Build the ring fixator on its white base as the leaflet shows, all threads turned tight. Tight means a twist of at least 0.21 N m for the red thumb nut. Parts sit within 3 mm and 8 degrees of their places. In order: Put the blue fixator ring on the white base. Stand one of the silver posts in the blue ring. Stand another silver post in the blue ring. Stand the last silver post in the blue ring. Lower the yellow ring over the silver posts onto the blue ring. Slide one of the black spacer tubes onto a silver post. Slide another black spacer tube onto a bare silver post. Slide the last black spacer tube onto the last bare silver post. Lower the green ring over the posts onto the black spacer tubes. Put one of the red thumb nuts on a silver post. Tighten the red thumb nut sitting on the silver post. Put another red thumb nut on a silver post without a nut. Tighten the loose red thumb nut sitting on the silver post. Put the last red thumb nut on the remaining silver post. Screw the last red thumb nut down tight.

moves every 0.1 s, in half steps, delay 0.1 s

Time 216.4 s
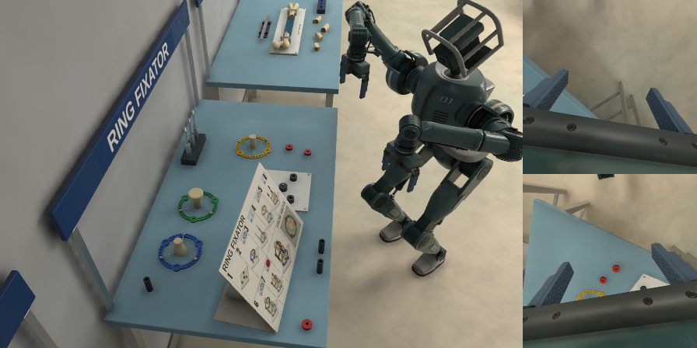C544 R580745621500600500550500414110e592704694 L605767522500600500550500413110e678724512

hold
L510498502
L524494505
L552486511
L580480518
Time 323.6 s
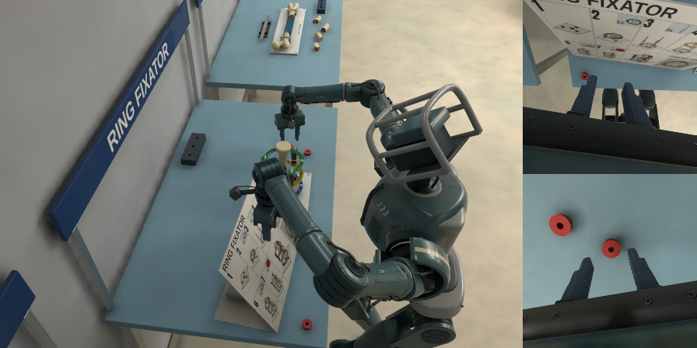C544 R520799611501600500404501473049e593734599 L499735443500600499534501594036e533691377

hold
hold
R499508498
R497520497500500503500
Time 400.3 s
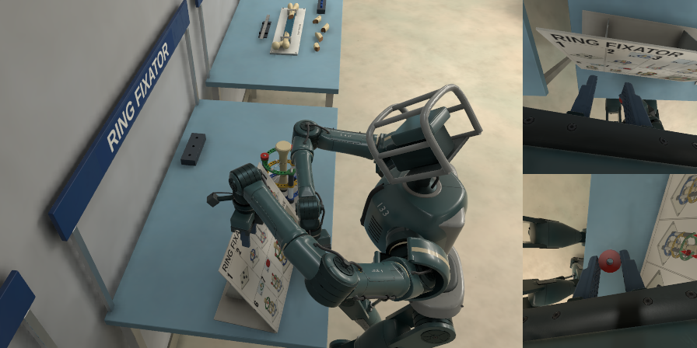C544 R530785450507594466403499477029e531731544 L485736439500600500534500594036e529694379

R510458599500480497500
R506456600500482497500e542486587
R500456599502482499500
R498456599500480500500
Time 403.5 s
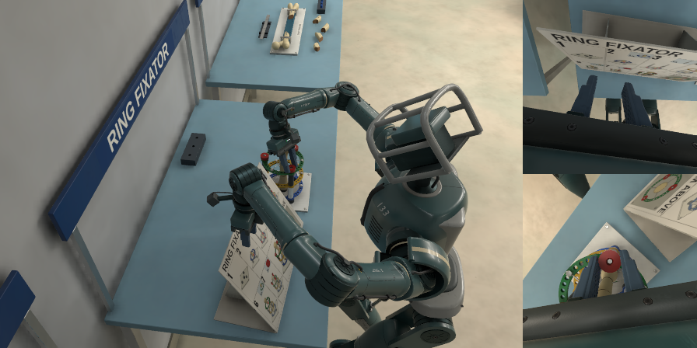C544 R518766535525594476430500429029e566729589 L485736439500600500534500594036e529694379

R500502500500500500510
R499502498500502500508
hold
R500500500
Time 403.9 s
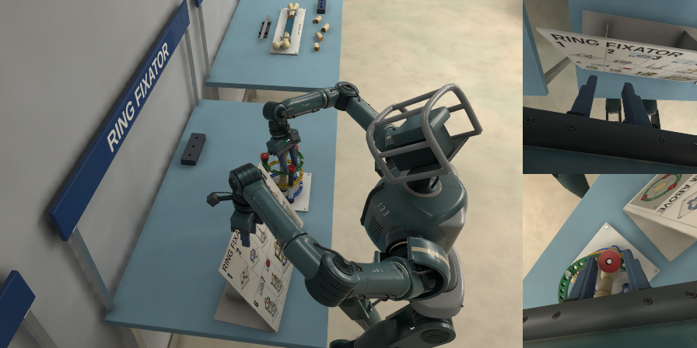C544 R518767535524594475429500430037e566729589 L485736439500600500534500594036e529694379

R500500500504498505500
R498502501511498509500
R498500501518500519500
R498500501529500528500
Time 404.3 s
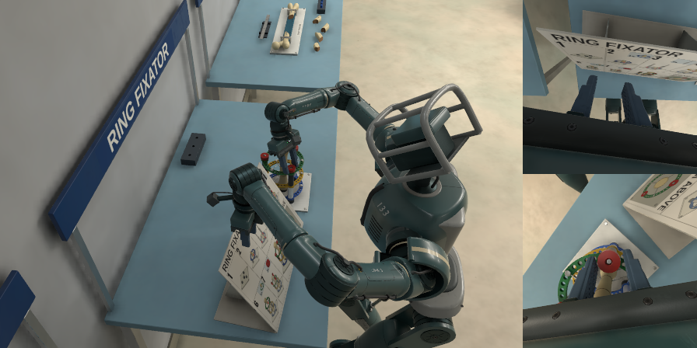C544 R518767535515598485430500429037e567728589 L485736439500600500534500594036e529694379

R500500503530500529500
R498500501525500523500
R498500501514526514463e504484499
R500500500507572505500
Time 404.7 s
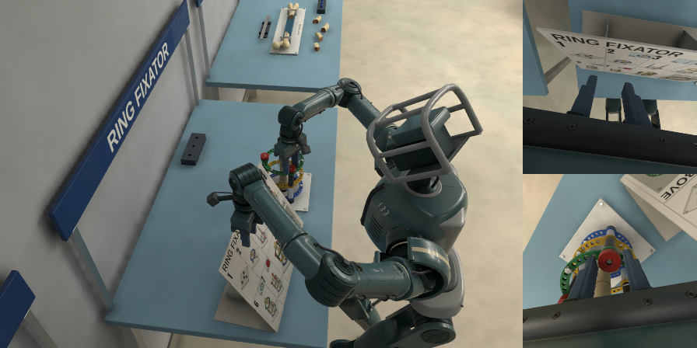C544 R518767535500600500425500434036e568725589 L485736439500600500534500594036e529694379

R500500500501606502500
R499500498498616501500
R499500498498618501500e504488499
R499500498498618501500
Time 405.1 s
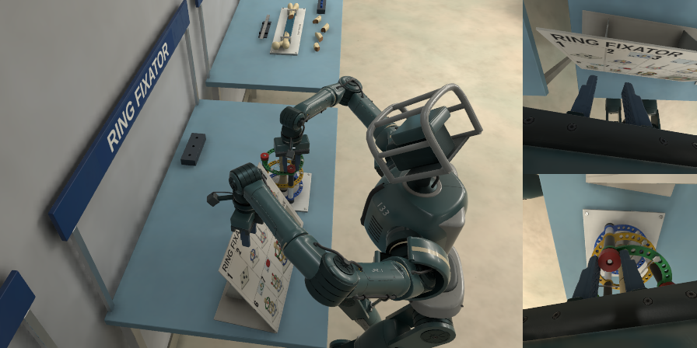C544 R518767536501600500402500519029e569723589 L485736439500600499534500594036e529694379

R499500498500618500500
R499500498498618501500
R499500498500616503500e504488499
R499500498501618502500
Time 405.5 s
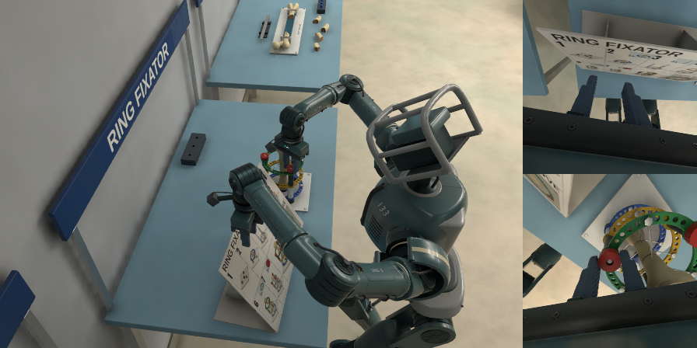C544 R518767536501600500442501581029e570721589 L485736439500600500534500594036e529694379

R497500500501618502500
R497500500500618503500e504490499
R497500500500618503500
R497500500501618502500
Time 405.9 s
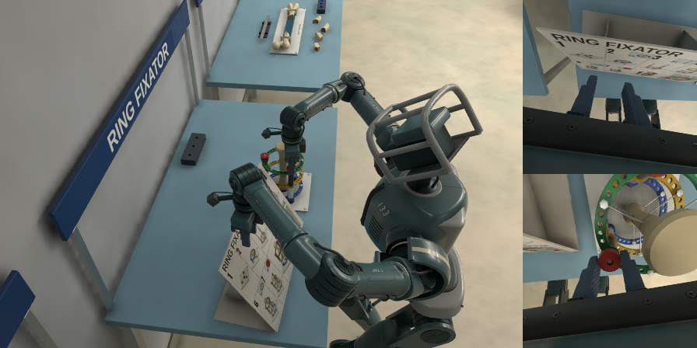C544 R518767535500600500534500594029e570719589 L485736439500600500534500594036e529694379

R497500500500618500500e503486497
R497500500498618501500
R497500500501618502500
R498500501501618502500e503488497
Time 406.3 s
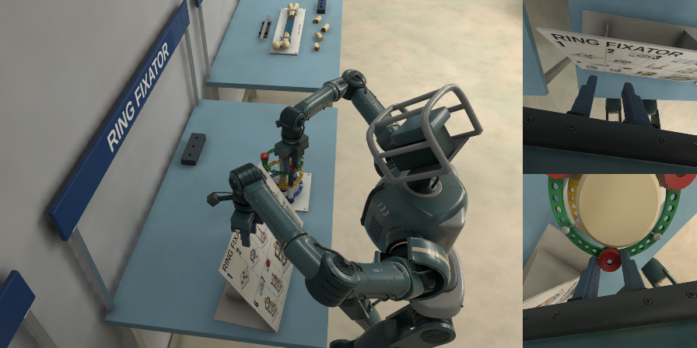C544 R518767535500600500589500545029e571717589 L485736439500600500534500594036e529694379

R498500501498618501500
R498500501498618501500
R498500501500566500510
R498500501501472502508e502496499
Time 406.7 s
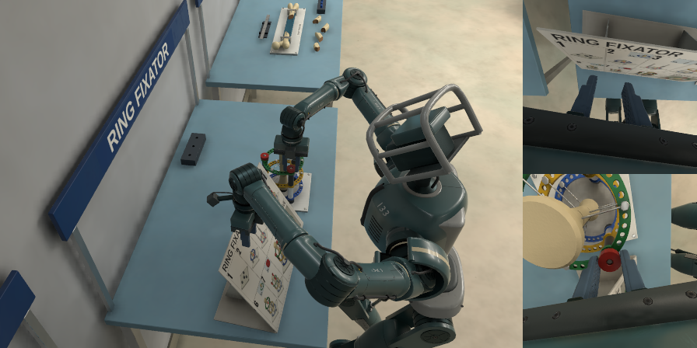C544 R518767535500600500597500475032e571715588 L485736439500600500534500594036e529694379

R500500500500404500500
R500500500500382500500
R500500500500378500500
R500500500500378500500e496510501
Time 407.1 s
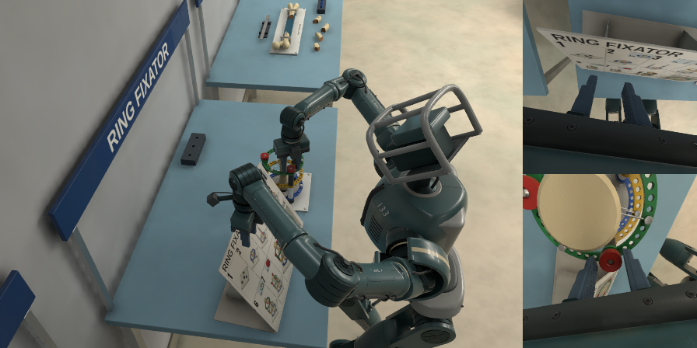C544 R518767535500600500587500550037e571717589 L485736439500600500534500594036e529694379

R500500500500378500500
R500500500500378500500
R500500500500380500500e497506500
R500500500500380500500
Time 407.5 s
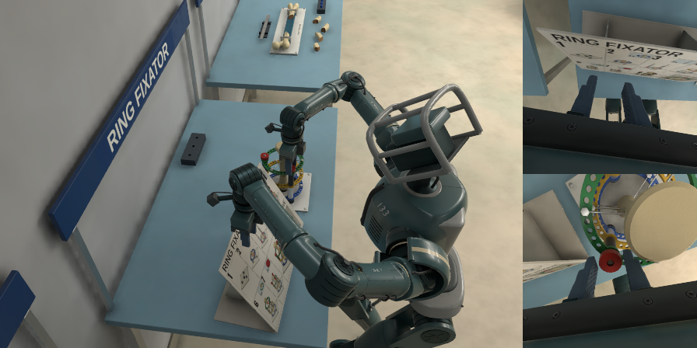C544 R518767535500600499505501600037e570719589 L485736439500600500534500594036e529694379

R500500500500378500500 L500500500
R500500500502378499500
R500500500502378499500
R500500500500378500500e497506500
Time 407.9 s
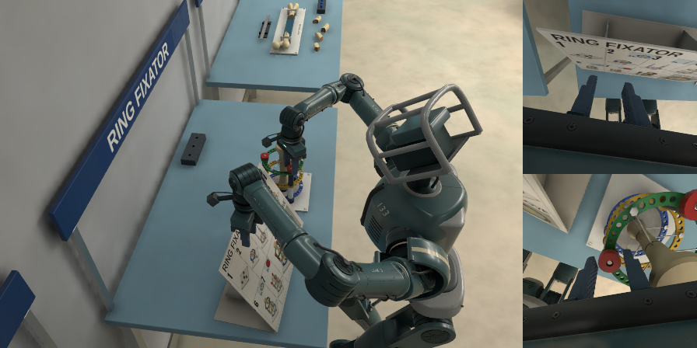C544 R518767535500600500433500574037e569722589 L485736439500600500534500594036e529694379

R500500500500378500500
R500500500500378500500
R500502500500378497500
R500502500500378497500e497506500
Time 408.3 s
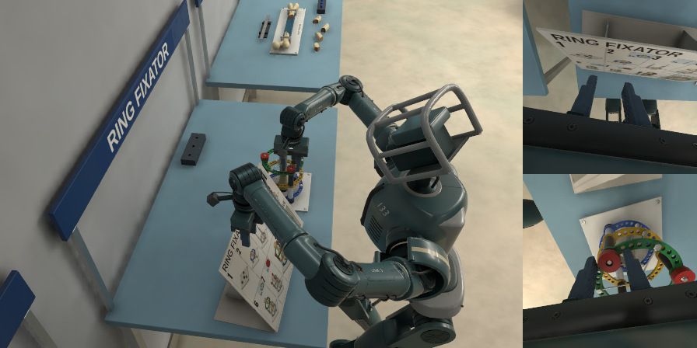C544 R518767535500600500400500494037e568724589 L485736439500600500534500594036e529694379

R500500500500378500500
R500498500500378500500
R500500500500380500500
R500502500499378498500e497508500
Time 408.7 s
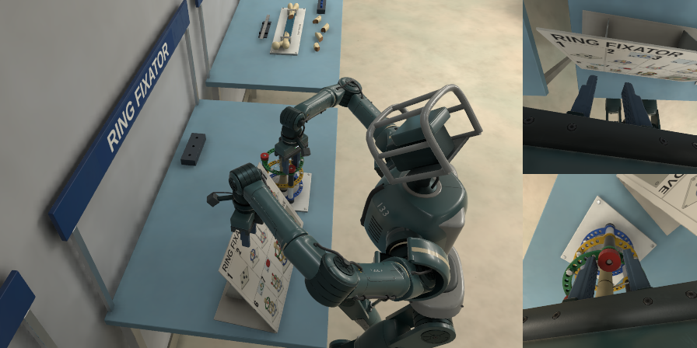C544 R518767535500600500451500413037e568726589 L485736439500600500534500594036e529694379

R500500500502378499500
R500500500502378499500
R500500500500378500500e500504500
R500500500499380498500
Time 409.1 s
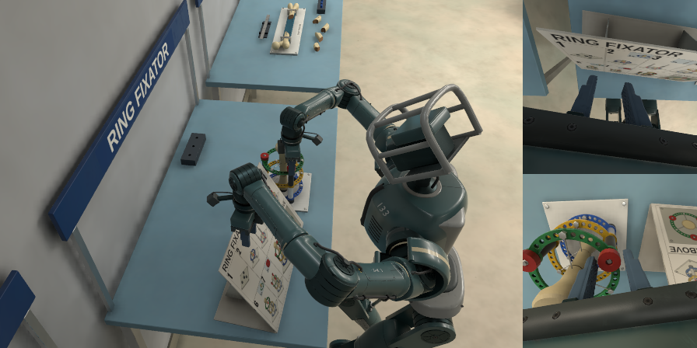C544 R518767536500600500537500407037e568727590 L485736439500600500534500594036e529694379

R500500500500432500463
R500500500500526500500
R500500500500594500500
R500500500500620500500
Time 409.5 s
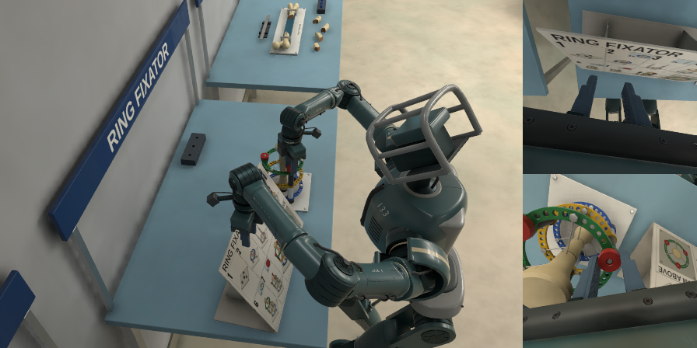C544 R518767535500600500524500403028e568728590 L485736439500600500534500594036e529694379

R500500500500622500500e503488500
R500500500501622502500
R500500500501622502500
R500500500500622500500e503492500
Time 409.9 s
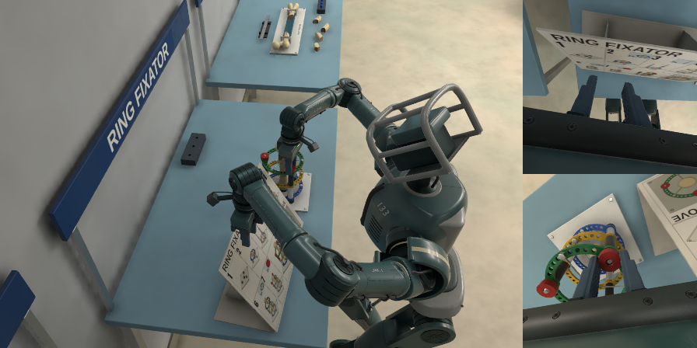C544 R518767536500600501440501420028e568726589 L485736439500600500534500594036e529694379

R500500497498622501500
R500500497500622503500
R499500498501620502500e504486499
R499500498498620501500
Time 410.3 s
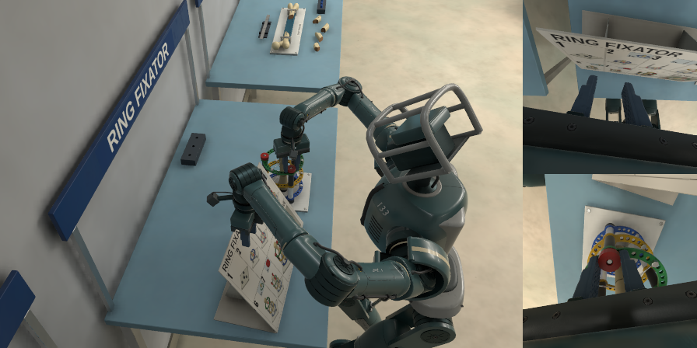C544 R518767536501600501400501508028e569724589 L485736439500600499534500594036e529694379

R499500498500622503500
R499500498500622503500
R499500498500622503500e504486499
R499500498501622502500
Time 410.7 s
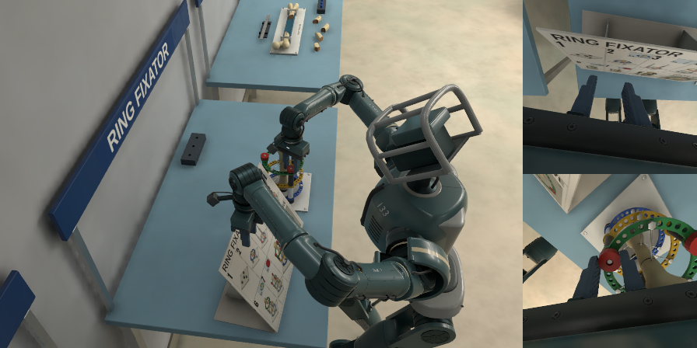C544 R518767536501600500434501576028e570722589 L485736439500600500534500594036e529694379

R497500500501622502500
R497500500501622502500
R497500500501622502500e504488499
R497500500501622502500
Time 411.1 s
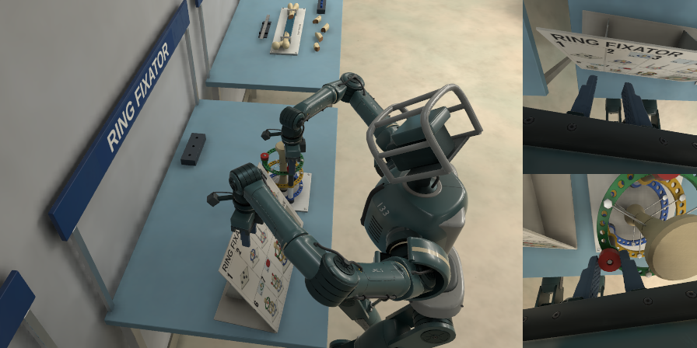C544 R518767535501600499518501598028e570720589 L485736439500600500534500594036e529694379

R497500500501622502500
R496500501501622502500e503486497
R496500501501622502500
R497500503501622502500
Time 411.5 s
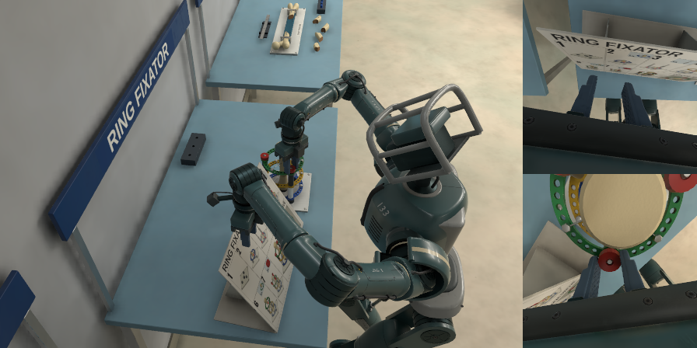C544 R518767535500600499588500548028e571717589 L485736439500600500534500594036e529694379

R497500503501622502500e505484496
R498500501501622502500
R498500501501596502500
R498500501500548500500
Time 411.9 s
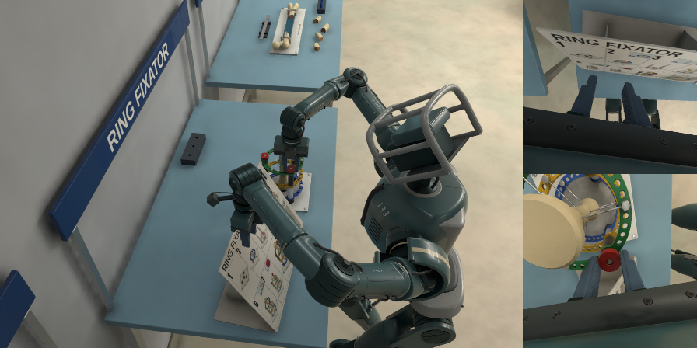C544 R518767535500600499595500469028e572715588 L485736439500600500534500594036e529694379

R498500501500514500500
hold
hold
R498500501501452502510
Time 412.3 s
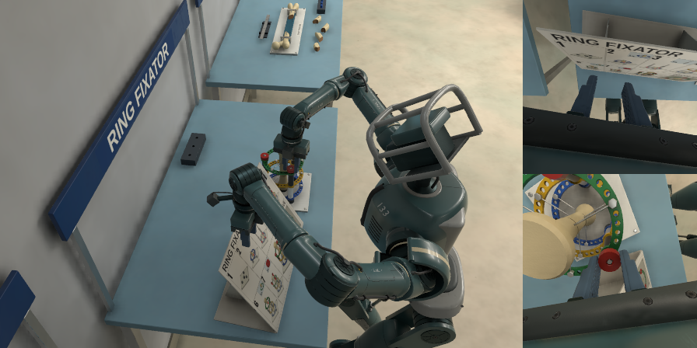C544 R518767535500600499594500466028e572715588 L485736439500600500534500594036e529694379

R498500501501402502509
R498500501500382500500e500506503
R501500502502380499500
R500500500502380499500
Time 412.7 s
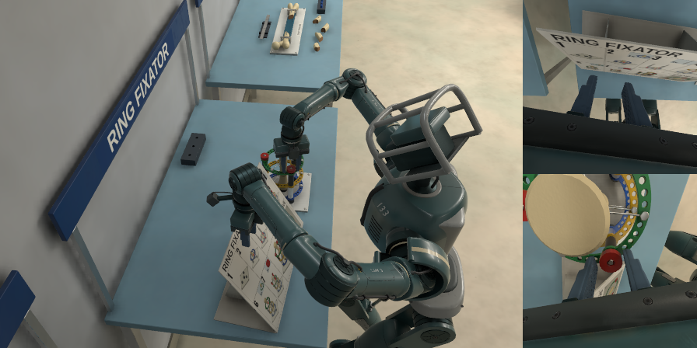C544 R518767535500600499592500539037e571716589 L485736439500600500534500594036e529694379

R500500500500380500500
R500500500500380500500
R503500500500382500500e498508501
R502500499500382500500
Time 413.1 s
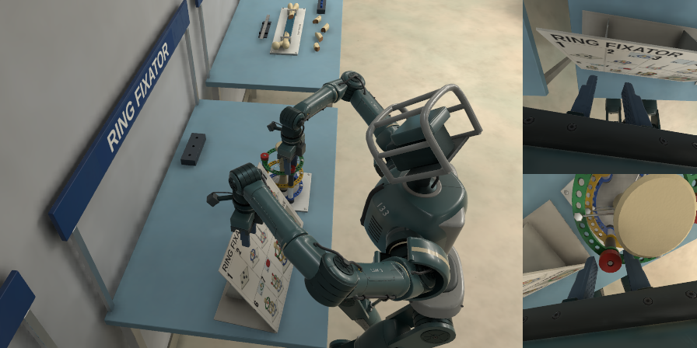C544 R518767535500600500519500598037e570719589 L485736439500600500534500594036e529694379

R500500500500380500500
R500502500502380499500
R500500500502380499500e497504500
R500500500500380500500
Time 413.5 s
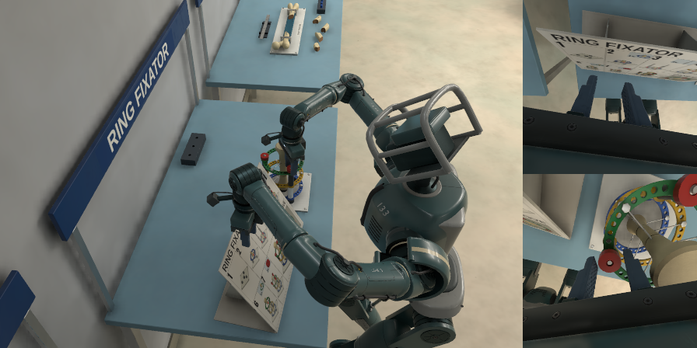C544 R518767535500600500437500577037e569721589 L485736439500600500534500594036e529694379

R500500500499380498500
R500500500500382497500
R500500500500380500500e497506500
R500500500500380500500
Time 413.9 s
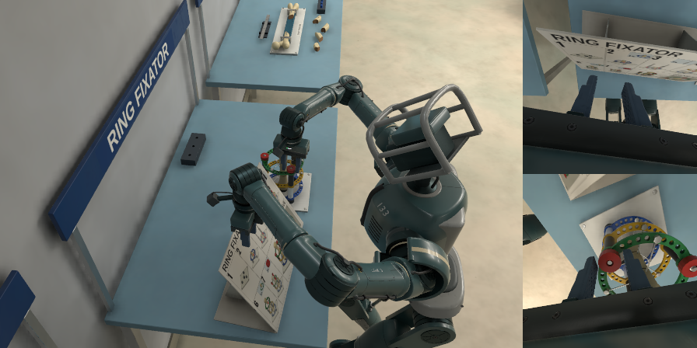C544 R518767535500600500401500512037e569723589 L485736439500600500534500594036e529694379

R500500500500382500500
R499500498500380500500
R500500500500380500500e496508498
R500502500502380499500
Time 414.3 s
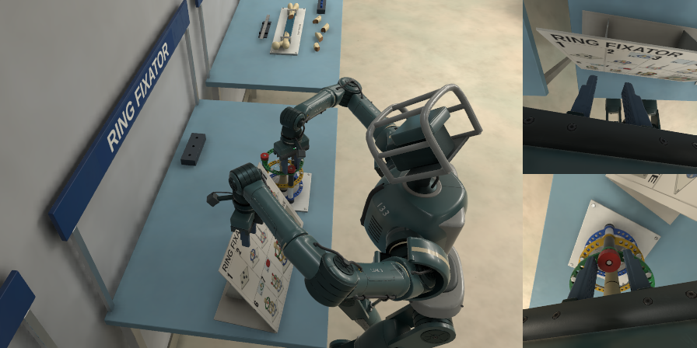C544 R518767535500600500427500431037e568726590 L485736439500600500534500594036e529694379

R500500500502382499500
R500500500500380497500e497506500
R500500500499380498500
R500500500500382500500
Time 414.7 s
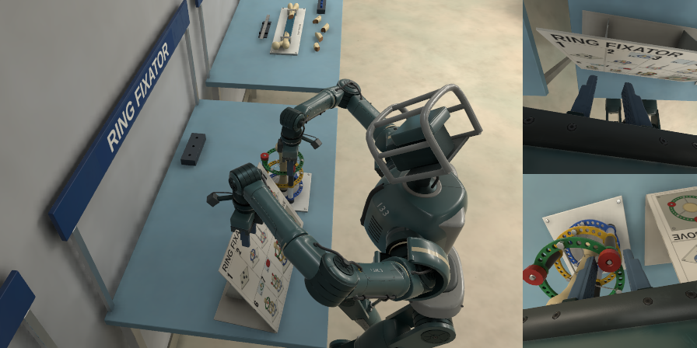C544 R518767535500600500506500400037e568727590 L485736439500600500534500594036e529694379

R500500500500398500463e501502502
R500500500500478500500
R500500500500566500500
R500500500500612500500
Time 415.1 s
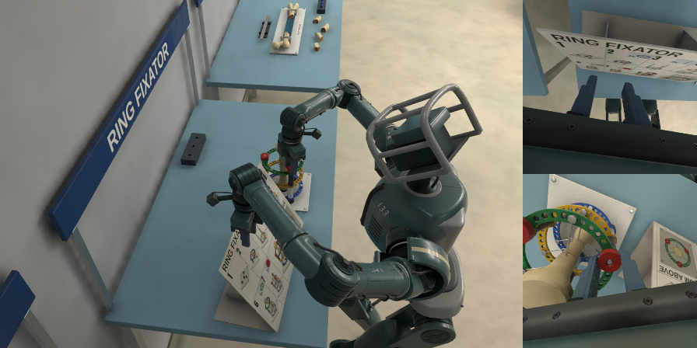C544 R518767535500600500514500401029e568728590 L485736439500600500534500594036e529694379

R500500500500622500500
R500500500501624502500e502490499
R500500500501622502500
R500500500500622500500e504484499
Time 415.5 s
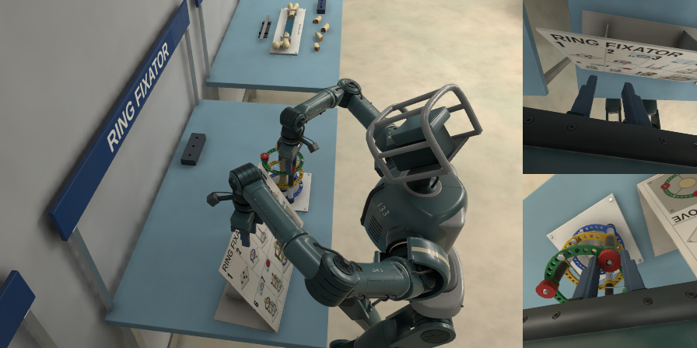C544 R518768536500600501440500420029e568726590 L485736439500600500534500594036e529694379

R500500500500622500500
R499500498501622502500
R499500498501622502500
R499500498498622501500
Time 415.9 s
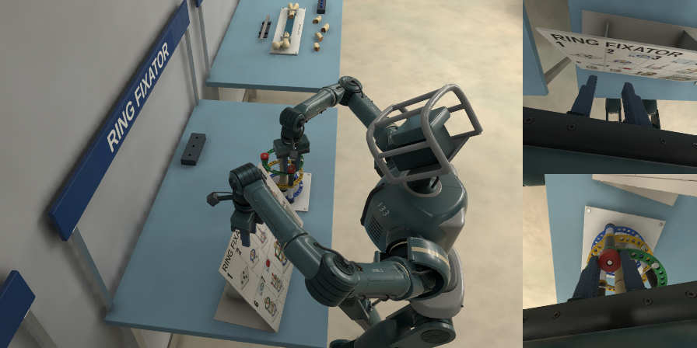C544 R518768536501600501400501496029e568724589 L485736439500600499534501594036e529694379

R499500498498622501500e506488500
R499500498500622503500
R499500498501622502500
R499500498501622502500
